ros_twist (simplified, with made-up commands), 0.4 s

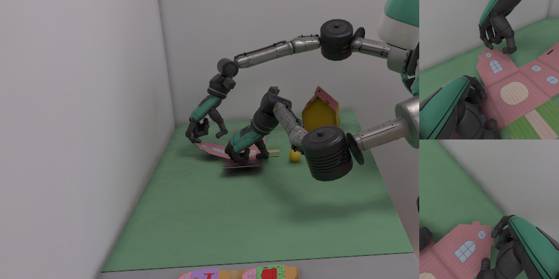R 748 -170 816, -12 -2 -99, 93 35 -12, 27, tips 16 18 107, 16 77 107, 6 43 74, -9 40 66, -21 39 60. L 624 -92 779, -1 -38 -92, -100 2 1, 26, tips 16 -18 106, 16 -74 107, 6 -43 75, -10 -40 66, -21 -39 60. Base. Camera 292 1732 1375, 22 -94 -27, -97 -20 -12

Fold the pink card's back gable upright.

right_twist: {linear: {x: -0.016, y: -0.003, z: 0.029}, angular: {x: 0.05, y: 0.08, z: 0.01}}
right_gripper: {position: 0.024}
right_thumb: {thumb_x: 0.000, thumb_y: 0.000, thumb_z: 0.000}
right_index: {index_x: 0.000, index_y: 0.000, index_z: 0.000}
right_middle: {middle_x: 0.000, middle_y: 0.000, middle_z: 0.000}
right_ring: {ring_x: 0.000, ring_y: 0.000, ring_z: 0.000}
right_little: {little_x: 0.000, little_y: 0.000, little_z: 0.000}
left_twist: {linear: {x: 0.000, y: 0.000, z: 0.000}, angular: {x: 0.00, y: 0.00, z: 0.00}}
left_gripper: {position: 0.028}
left_thumb: {thumb_x: 0.000, thumb_y: 0.000, thumb_z: -0.002}
left_index: {index_x: 0.000, index_y: -0.004, index_z: 0.002}
left_middle: {middle_x: 0.000, middle_y: 0.000, middle_z: 0.000}
left_ring: {ring_x: 0.000, ring_y: 0.000, ring_z: 0.000}
left_little: {little_x: 0.000, little_y: 0.000, little_z: 0.000}
cmd_vel: {linear: {x: 0.000, y: 0.000}, angular: {z: 0.000}}
